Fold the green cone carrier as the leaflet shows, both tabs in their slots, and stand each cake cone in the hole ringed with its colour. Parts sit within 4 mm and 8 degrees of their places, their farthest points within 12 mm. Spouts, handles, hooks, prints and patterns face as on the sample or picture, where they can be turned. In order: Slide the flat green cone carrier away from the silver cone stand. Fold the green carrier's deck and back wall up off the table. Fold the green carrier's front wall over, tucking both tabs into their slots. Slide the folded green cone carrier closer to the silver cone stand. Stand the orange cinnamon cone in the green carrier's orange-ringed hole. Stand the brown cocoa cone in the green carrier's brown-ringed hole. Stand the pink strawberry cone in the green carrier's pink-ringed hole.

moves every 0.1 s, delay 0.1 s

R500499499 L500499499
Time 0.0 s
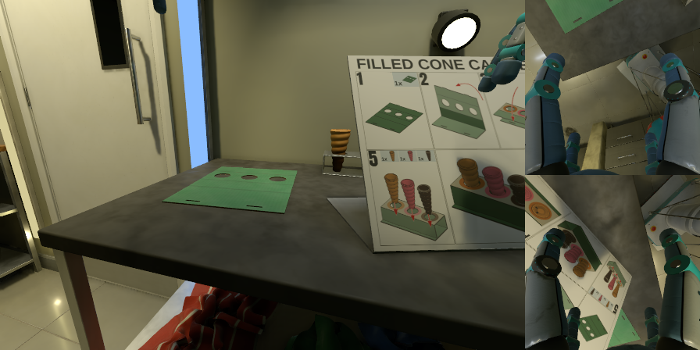C515 R572493306500600500401500487126t500427623i572500623m500572623r428500623e633451270 L470467317500600500599500512126t500573623i573500623m500427623r427500623e415426272 E493516

R500496499 L500496499
R500489499e500498502 L500489498e498501505
R500481499e500494504 L500480498e497498508
R500476499e500489504 L500475499e499492507
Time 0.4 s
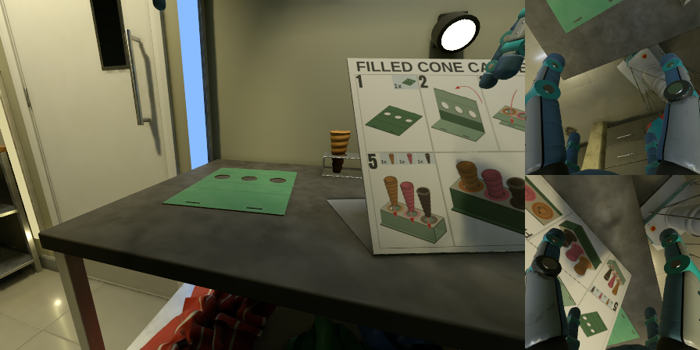C516 R572492306500600500401500487126t500427623i572500623m500572623r428500623e633453271 L470466317500600500599500512126t500573623i573500623m500427623r427500623e414429273 E493516

R500473498e499486503 L501474499e501489505
R500475499e499485502 L501476499e501488504
R500478499e500485502 L500478499e500487503
R500479499e500485502 L499479500e500486502
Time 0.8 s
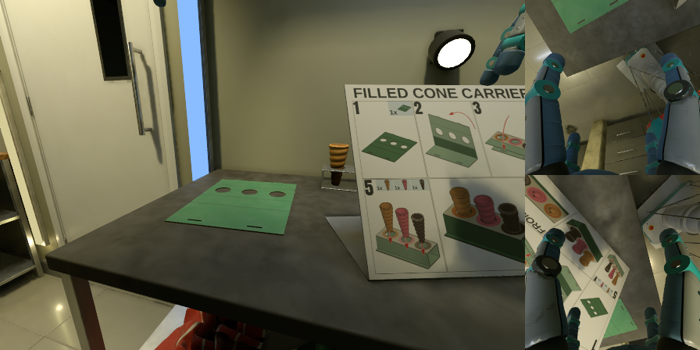C515 R572491306500600500401500487126t500427623i572500623m500572623r428500623e633457272 L470465317500600500599500512126t500573623i573500623m500427623r427500623e415434275 E493516

R500480500e500485502 L500479500e501486503
R500482500e500486501 L500482499e500488504
R500487499e500490501 L500488499e498493504
Re500498501 Le499499504
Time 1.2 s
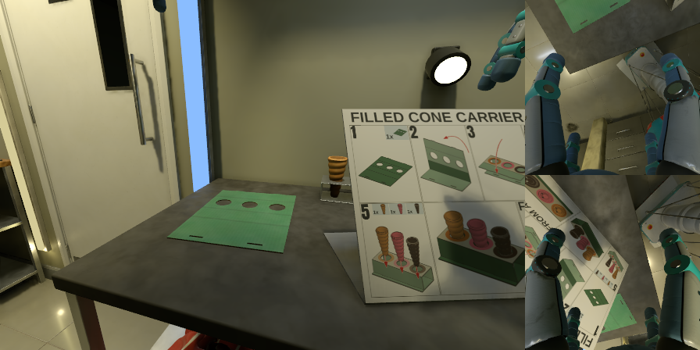C515 R572493307500600500401500487126t500427623i572500623m500572623r428500623e633460273 L470467318500600500599500512126t500573623i573500623m500427623r427500623e415438277 E493516

hold
R500499500
L500498499
L500498499
B500500501
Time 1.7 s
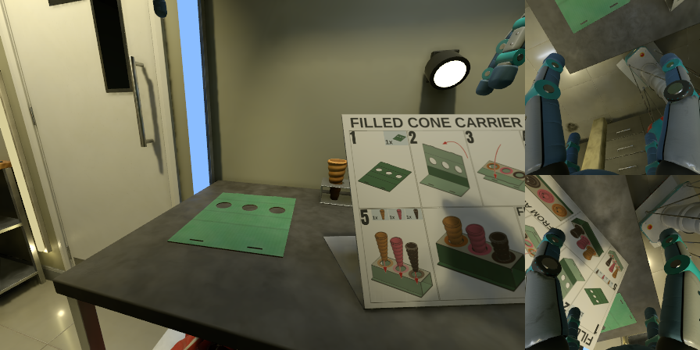C515 R572493307500600500401500487126t500427623i572500623m500572623r428500623e633461273 L470468318500600500599500512126t500573623i573500623m500427623r427500623e415439278 E493516

B500500506
B500500514
B500500524
L499498498 B500501533
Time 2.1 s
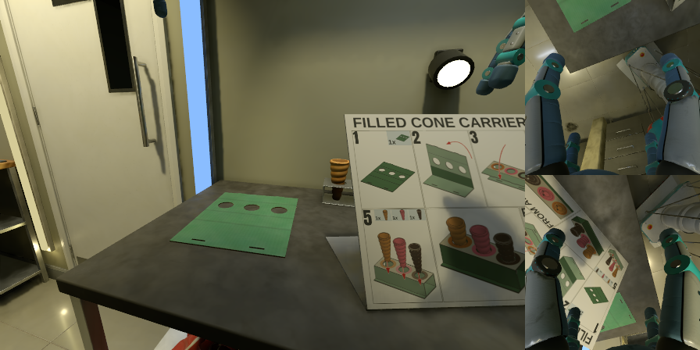C516 R572493307500600500401500487126t500427623i572500623m500572623r428500623e633461273 L470468318500600500599500512126t500573623i573500623m500427623r427500623e415438277 E493516

B500502540
L499499500 B500503546
R499499501 B500505553
B500506559
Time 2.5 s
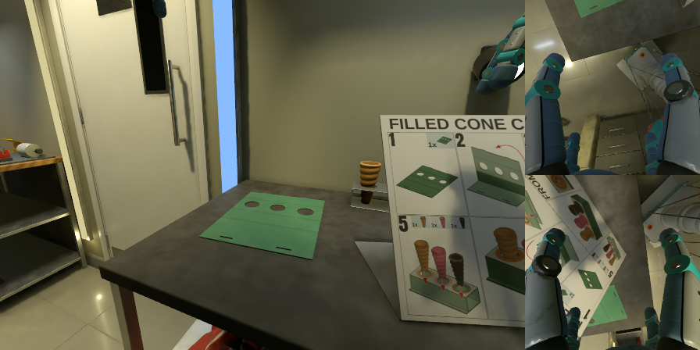C515 R572493307500600500401500487126t500427623i572500623m500572623r428500623e631461276 L470468318500600500599500512126t500573623i573500623m500427623r427500623e413439276 E493516

B500508565
L499499500 B500510569
B500512574
R499499500 B501515577
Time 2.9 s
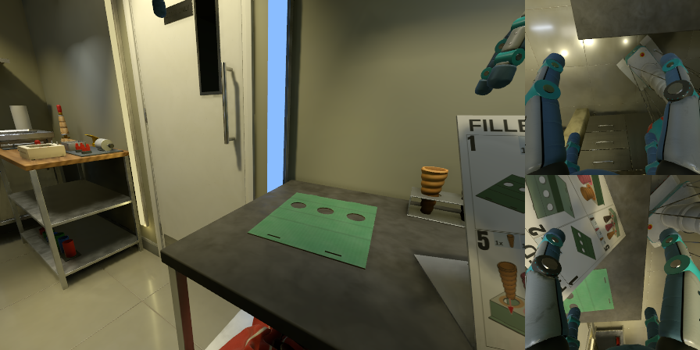C515 R572493307500600500401500487126t500427623i572500623m500572623r428500623e632461274 L470468318500600500599500512126t500573623i573500623m500427623r427500623e414439278 E493516

B502517578
L499499500 B501520575
B501522570
B501525571
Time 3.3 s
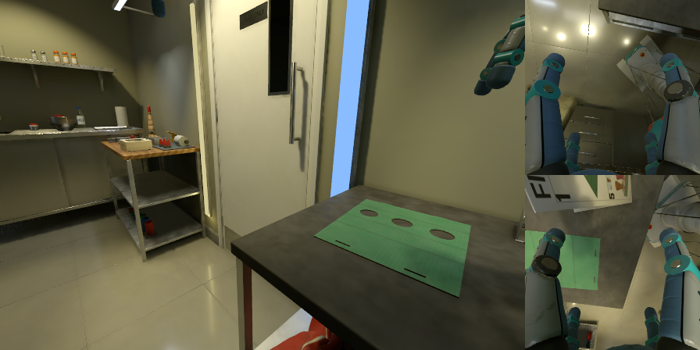C515 R572493307500600500401500487126t500427623i572500623m500572623r428500623e631461278 L470468318500600500599500512126t500573623i573500623m500427623r427500623e412439275 E493516

B500528569
B500531567
B500533566
B500536556
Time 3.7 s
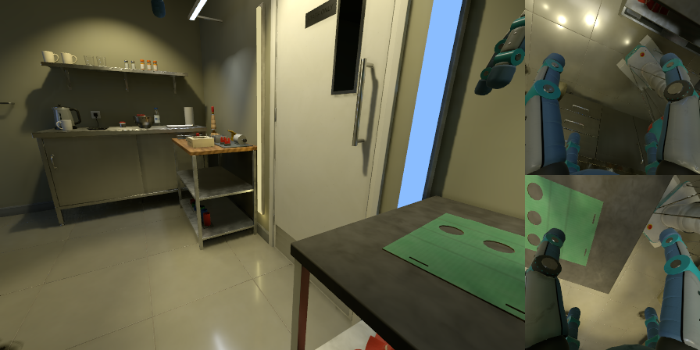C515 R571493307500600500401500487126t500427623i572500623m500572623r428500623e630461278 L470468317500600500599500512126t500573623i573500623m500427623r427500623e412439276 E493516

B499539545
B498541540
B498544533
B497545530
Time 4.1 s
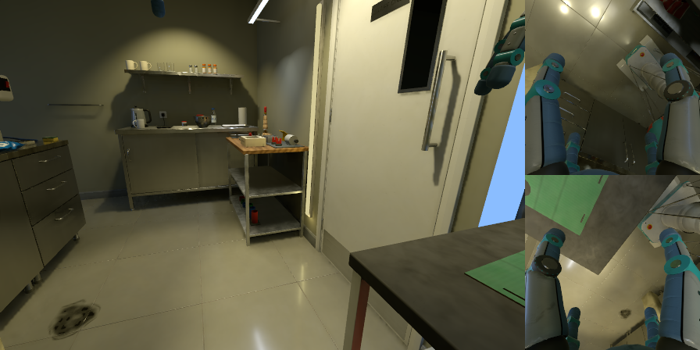C515 R572493307500600500401500487126t500427623i572500623m500572623r428500623e631461277 L470468317500600500599500512126t500573623i573500623m500427623r427500623e413439276 E493516

B497547522
B496548518
R500498497 L501497498 B496550510
B496550504
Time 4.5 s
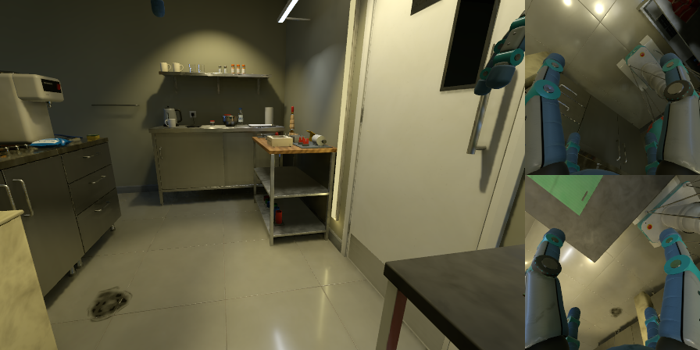C516 R571493307500600500401500487126t500427623i572500623m500572623r428500623e632461274 L470468318500600500599500512126t500573623i573500623m500427623r427500623e414439277 E493516

B500550504
B512551503
B528550488
R501501505 B541549480
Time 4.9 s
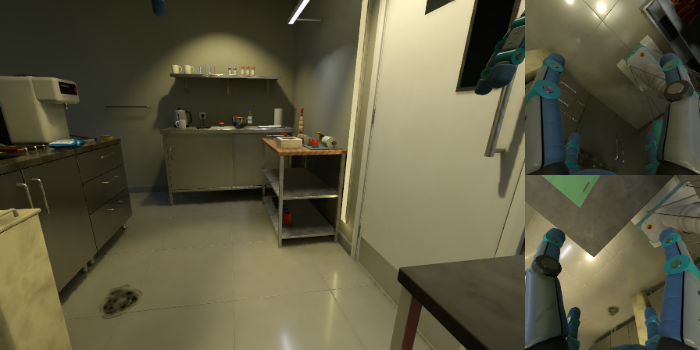C515 R571493307500600500401500487126t500427623i572500623m500572623r428500623e632461277 L470467317500600500599500512126t500573623i573500623m500427623r427500623e414439281 E493516

B549548478
B551547478
B549546477
L501498498 B543545476
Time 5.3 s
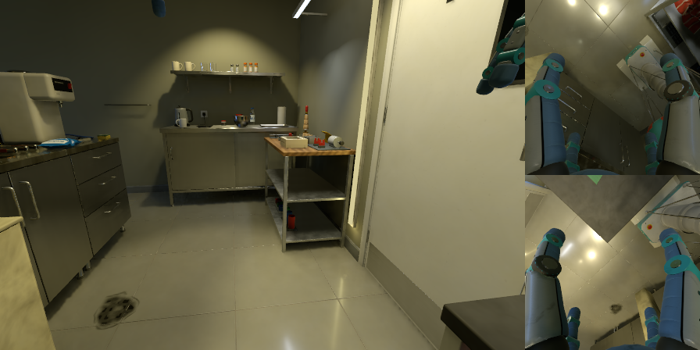C516 R572493307500600500401500487126t500427623i572500623m500572623r428500623e632461276 L470468318500600500599500512126t500573623i573500623m500427623r427500623e414438280 E493516

B531545476
L501498497 B516545476
B505545473
B501545468
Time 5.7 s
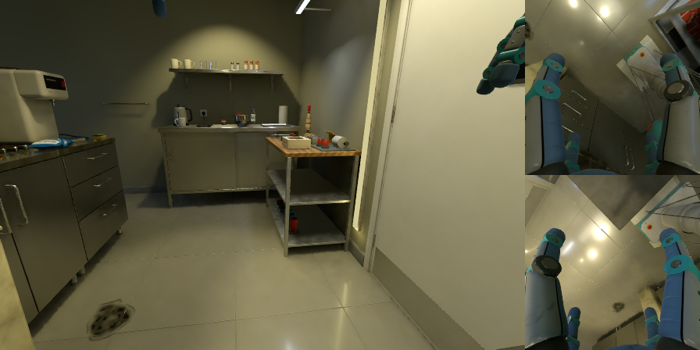C516 R572493306500600499401500487126t500427623i572500623m500572623r428500623e634460269 L470468318500600499599500512126t500573623i573500623m500427623r427500623e416438279 E493516

B499543477
B498541476
B498541465
B497539462
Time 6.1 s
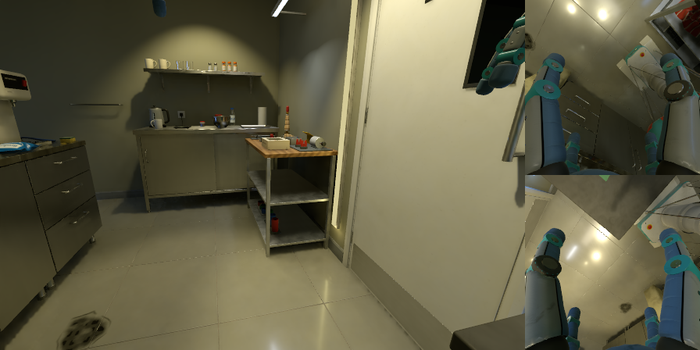C516 R572493307500600500401500487126t500427623i572500623m500572623r428500623e634461271 L470468318500600499599500512126t500573623i573500623m500427623r427500623e416438278 E493516

R502499498 B497537457
B497536448
L500500501 B497535436
L502499500 B496533427
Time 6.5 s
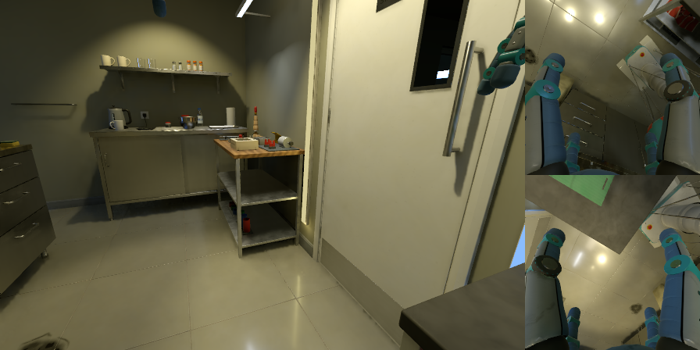C515 R572493307500600500401500487126t500427623i572500623m500572623r428500623e634461269 L470468318500600500599500512126t500573623i573500623m500427623r427500623e417439280 E493516

L502498499 B494530427
B494526431
B495523433
R500499501 B496520425
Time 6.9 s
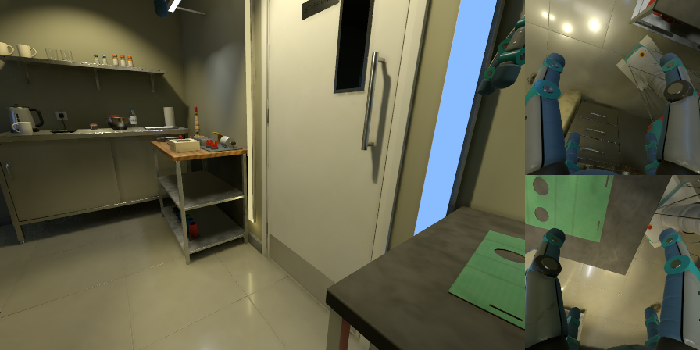C515 R572493307500600500401500487126t500427623i572500623m500572623r428500623e634461270 L470468318500600500599500512126t500573623i573500623m500427623r427500623e416439280 E493516

B496518417
L502498499 B497515419
B497511425
B498509426
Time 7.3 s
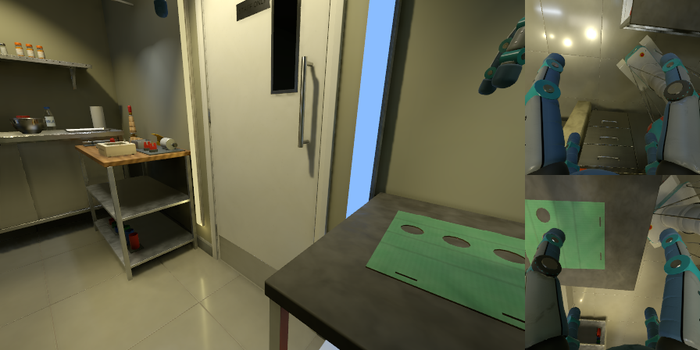C515 R572493307500600500401500487126t500427623i572500623m500572623r428500623e633461273 L471468318500600500599500512126t500573623i573500623m500427623r427500623e415439278 E493516

B499507427
B500504434
B500501439
B501499446
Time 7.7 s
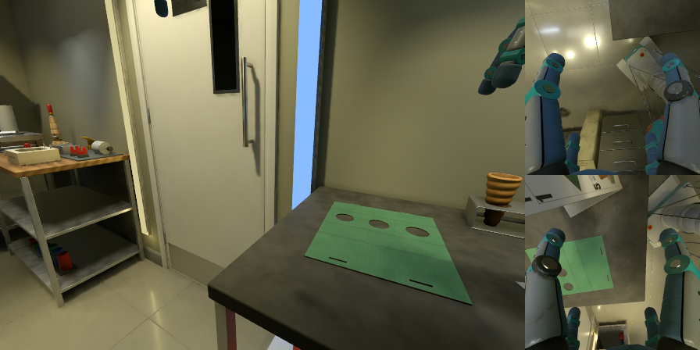C515 R572493307500600500401500487126t500427623i572500623m500572623r428500623e634461270 L471468318500600500599500512126t500573623i573500623m500427623r427500623e416438280 E493516

B501497453
B501496461
B501494469
R500499500 B501493479
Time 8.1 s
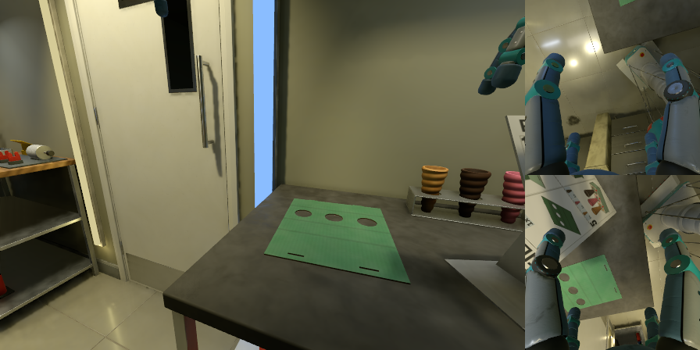C515 R572493307500600500401500487126t500427623i572500623m500572623r428500623e633461272 L471468318500600500599500512126t500573623i573500623m500427623r427500623e416438279 E493516

L499499499 B501492488
R499498499
hold
hold
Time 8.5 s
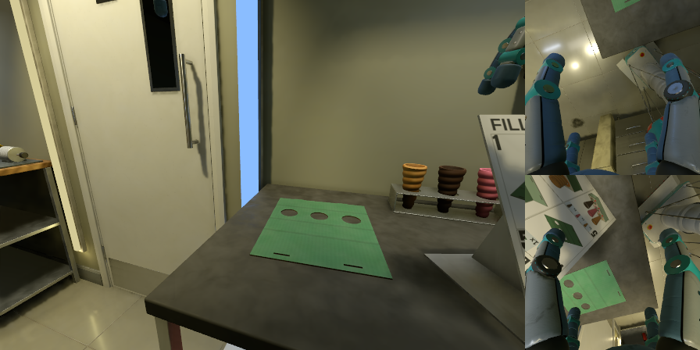C516 R572493307500600500401500487126t500427623i572500623m500572623r428500623e633461273 L470468318500600500599500512126t500573623i573500623m500427623r427500623e415438278 E493516

hold
hold
R500499499
hold
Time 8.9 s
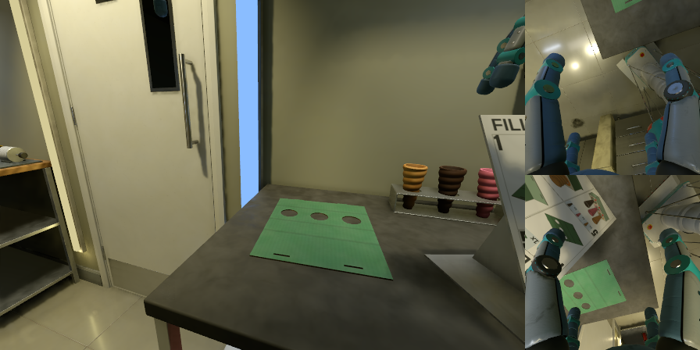C516 R572493307500600500401500487126t500427623i572500623m500572623r428500623e633461273 L470468318500600500599500512126t500573623i573500623m500427623r427500623e415438277 E493516

hold
L500499499
hold
B500500500 E494504
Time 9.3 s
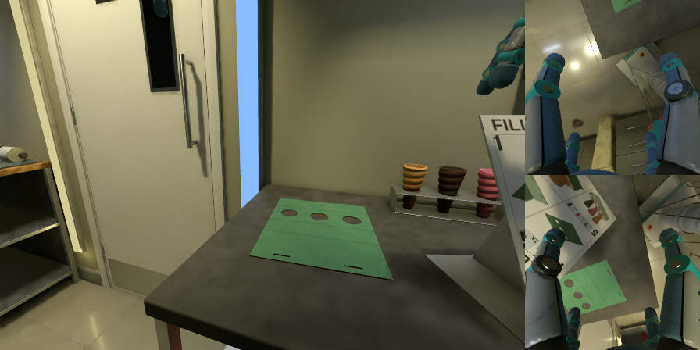C516 R572493307500600500401500487126t500427623i572500623m500572623r428500623e633461273 L470468318500600500599500512126t500573623i573500623m500427623r427500623e415438277 E493516

E474518
E445538
E422554
E418557
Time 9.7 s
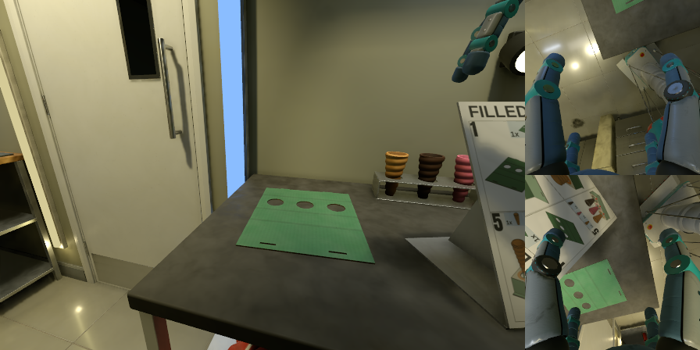C519 R564492313500600499402500478126t500427623i572500623m500572623r428500623e628459285 L462466314500600499598500521126t500573623i573500623m500427623r427500623e410437269 E487519

E437543
hold
hold
hold
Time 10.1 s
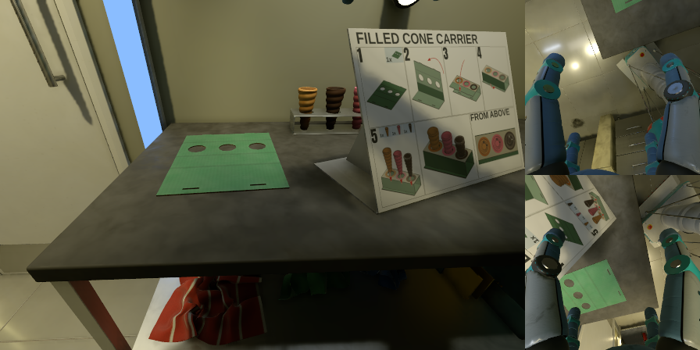C531 R536487329500600500413500450126t500427623i572500623m500572623r428500623e605454321 L438462300500600500587500549126t500573623i573500623m500427623r427500623e402432241 E470531

hold
hold
hold
hold
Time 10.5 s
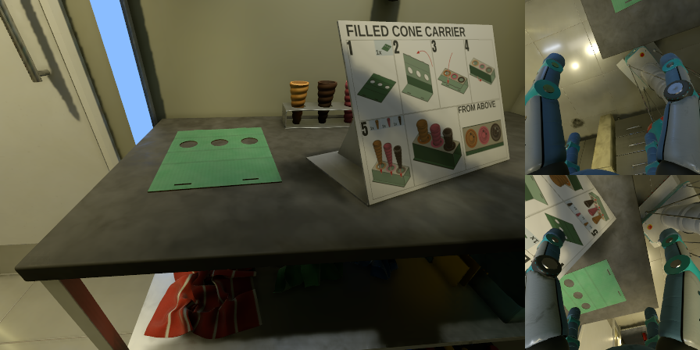C532 R535487329500600500414500449126t500427623i572500623m500572623r428500623e604454322 L437461299500600500586500550126t500573623i573500623m500427623r427500623e402432240 E470532

Lt500503499i503500499m500497499r497500499
Lt500512494i512500494m500488494r488500494
Lt500523485i523500485m500477485r477500485
Lt500527479i527500479m500473479r473500479
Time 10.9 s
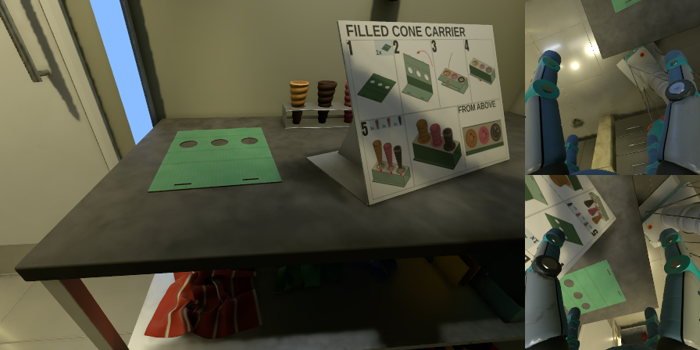C532 R535487329500600500414500449126t500427623i572500623m500572623r428500623e604454322 L437461299500600500586500550126t500585617i584500618m500416618r416500618e402432240 E470532

Lt500520482i522500481m500478481r478500481
hold
hold
hold
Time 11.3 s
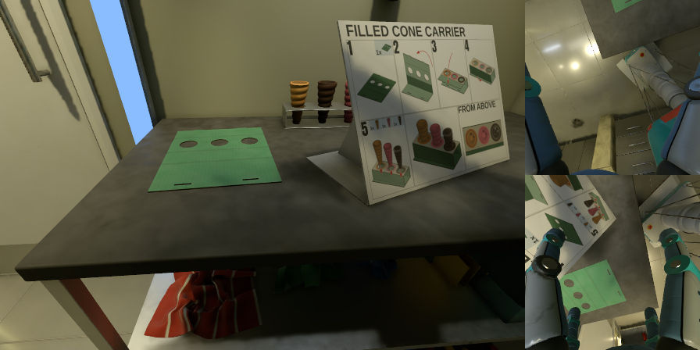C532 R535487329500600500414500449126t500427623i572500623m500572623r428500623e604454322 L437461299500600500586500550126t500604600i604500600m500396600r396500600e402432240 E470532

R499499499500499500500
R491502498501494499500e491499505
R480507497502488498500e480497510
R467511496503480497500e469494514
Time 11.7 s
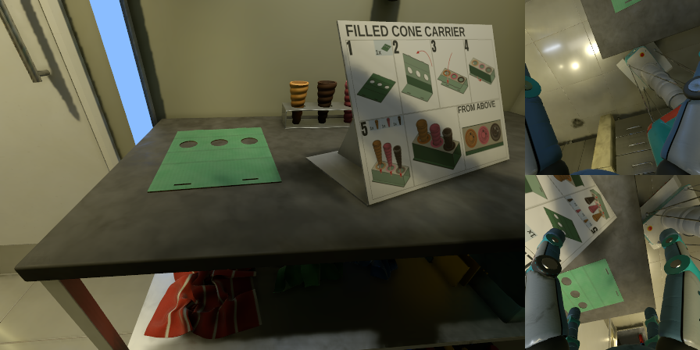C532 R532488329501600501417501444126t500427623i572500623m500572623r428500623e602454323 L437461299500600500586500550126t500605599i604500600m500396600r396500600e402432240 E470532

R458515496504474496500e457499518
R453518497504471496500e451503518
R452520499504469496500e450503514
R455521505504468496500e452506510
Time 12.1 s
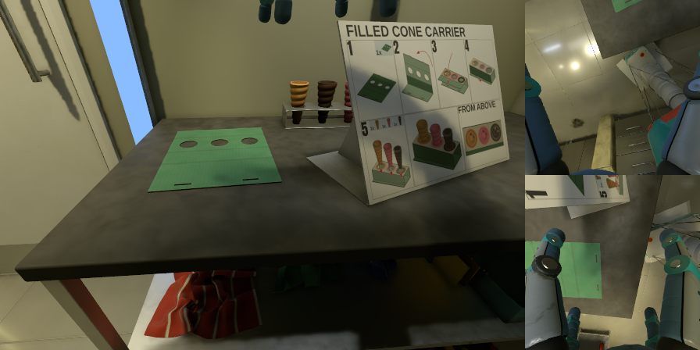C532 R511497328506599508451510413126t500427623i572500623m500572623r428500623e579454331 L437462299500600500586500550126t500605599i604500600m500396600r396500600e402432240 E470532

R458523511505469496500
R462525517505469496500
R466528522504469495500
R468529527504469496500
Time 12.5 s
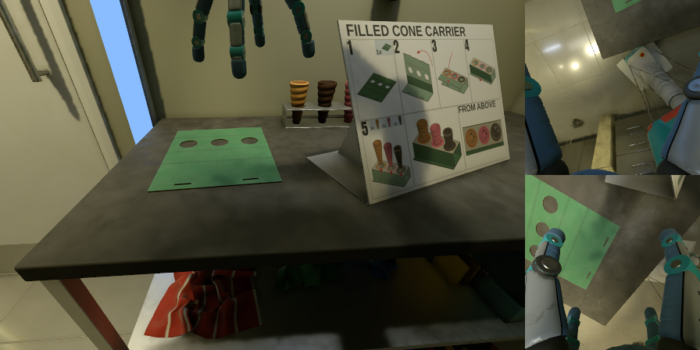C532 R495507334507598517492517402126t500427623i572500623m500572623r428500623e565458334 L437461299500600500586500550126t500605599i604500600m500396600r396500600e402432240 E470532

R470529530505469496500
R471529530505469496500
R471529530504469496500
R472531529504470496500
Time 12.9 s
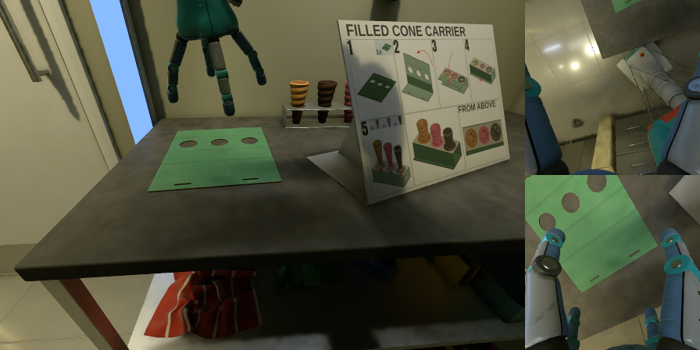C532 R481520347504597525538522410126t500427623i572500623m500572623r428500623e553465334 L437461299500600500586500550126t500605599i604500600m500396600r396500600e402432240 E470532

R475535527504471497500
R483540520504475497500
R491542512504479498500
R497534506502485499500
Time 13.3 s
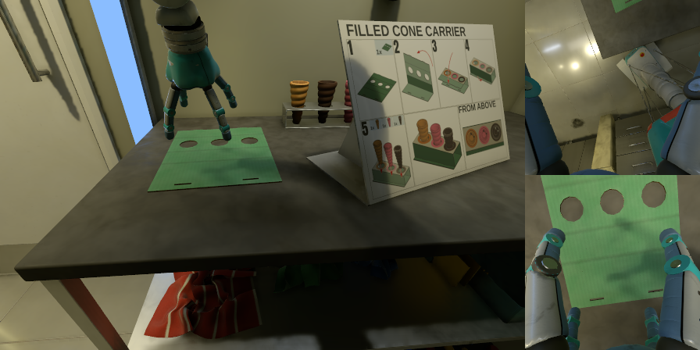C532 R472537358498595531572523434126t500427623i572500623m500572623r428500623e544473332 L437461299500600500586500550126t500605599i604500600m500396600r396500600e402432240 E470532

R499523503501491499500
R500510501
hold
hold
